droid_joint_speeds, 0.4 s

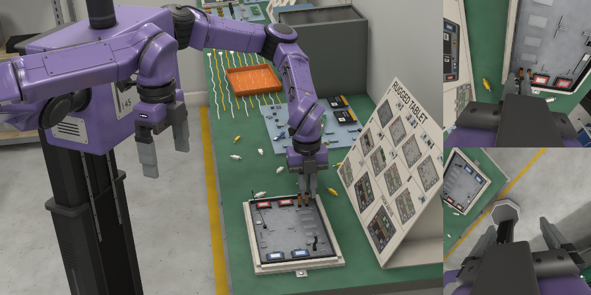R joints 153 66 48 128 -26 -110 89, 370 -248 333, 0 0 -100, 0 -100 0, 94. L joints 68 45 90 102 -80 -94 30, 474 163 42, 0 0 -100, -84 -54 0, 13. Torso joints 813. Base. Camera 1003 -1065 882, -47 75 -46, 87 49 -8

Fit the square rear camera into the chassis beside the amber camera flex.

[0.00, 0.00, 0.00, 0.00, 0.00, 0.00, 0.00, 0.00, 0.00, -0.01, 0.00, -0.01, 0.00, 0.00, 0.00, 0.90, 0.000, 0.000, 0.000, 0.000]
